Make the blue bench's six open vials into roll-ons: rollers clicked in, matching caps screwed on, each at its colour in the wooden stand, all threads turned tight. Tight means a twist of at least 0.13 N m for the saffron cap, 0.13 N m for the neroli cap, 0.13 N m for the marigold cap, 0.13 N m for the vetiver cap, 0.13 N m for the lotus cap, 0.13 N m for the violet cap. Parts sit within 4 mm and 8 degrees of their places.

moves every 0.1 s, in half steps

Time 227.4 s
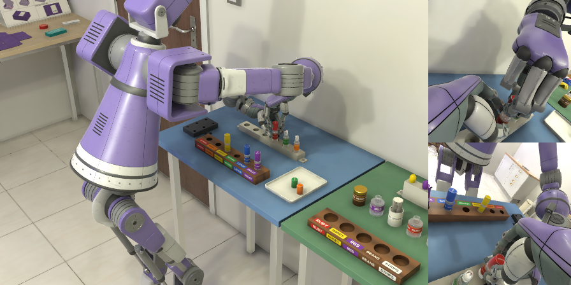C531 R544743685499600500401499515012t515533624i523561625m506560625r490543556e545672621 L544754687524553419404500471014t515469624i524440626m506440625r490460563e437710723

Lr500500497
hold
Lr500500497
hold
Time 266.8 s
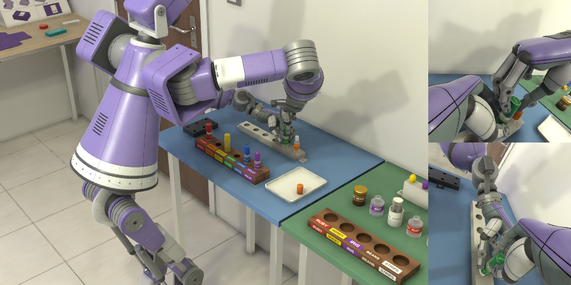C531 R552744674501600499494501600011t514534624i524561625m506561625r490543555e550646596 L552754676524553419404500471014t514470624i523441626m506440625r490456555e446710717

R497502497502520501500
R497500500502518501500
R499500502500520500500e506532471
R502502501500520500500
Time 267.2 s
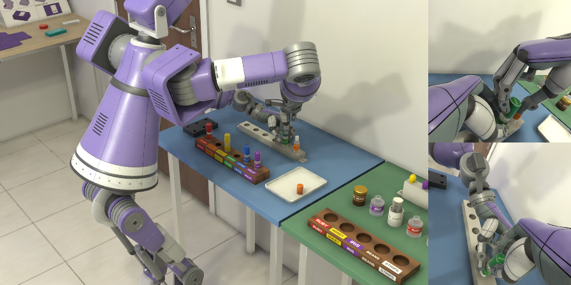C531 R552744674500600500508500600011t514534624i524560625m506561625r490543555e550648593 L552754676524553419404500471014t514470624i523441626m506440625r490456555e446710717

R503500500500520500500
R501500498500520500500
R500500500500520500500
R500500500500518500500
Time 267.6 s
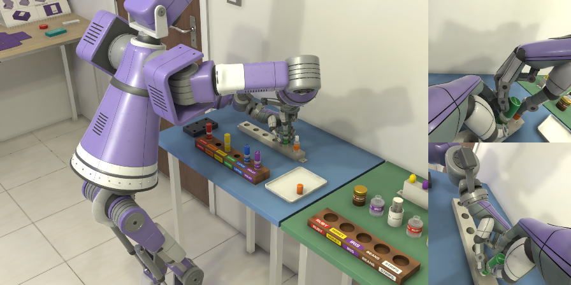C531 R552744674500600500522500598011t514534624i524561625m506561625r490543555e551654589 L552754676524553419404500471014t514470624i523441626m506440625r490456555e446710717

R500500500500518500500
R500500500500518500500
R500502500500538500500
R500502500500572500500
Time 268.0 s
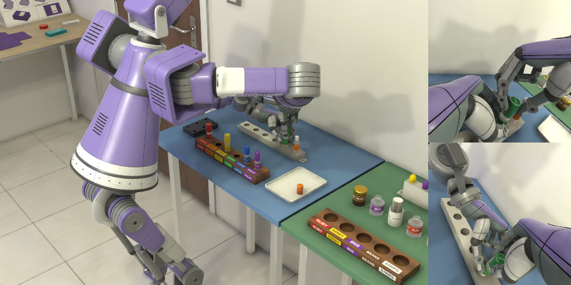C531 R552744674500600500539500592011t514534624i524561625m506561625r490543555e551659587 L552754676524553419404500471014t514470624i523441626m506440625r490456555e446710717

R502500501501598498500e501544534
R500500503501612498500t506524491
R499500504501610498500e497530583
R499502502500612500500
